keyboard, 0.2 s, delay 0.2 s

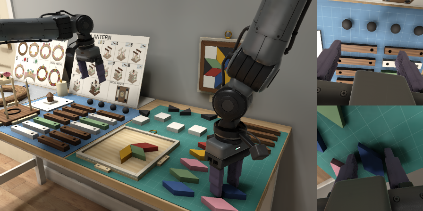R 151 397 531, 0 100 -1, 81 1 59, 48. L -264 279 1076, 10 99 13, 79 0 -62, 94. Base. Camera 1219, 0 35 94, 100 1 0

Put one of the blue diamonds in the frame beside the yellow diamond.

R> d1 w1
